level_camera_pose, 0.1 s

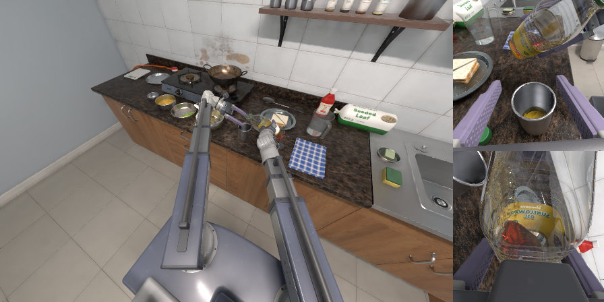R 228 554 636, 27 40 88, 59 -78 18, 74. L 100 553 702, 86 40 -30, -33 0 -94, 80. Camera 1564, 0 77 64, 100 0 0
R557638409527540588559422518074 L525638426586540470467500406080

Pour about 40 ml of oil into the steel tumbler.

R554638408516540590569430519071
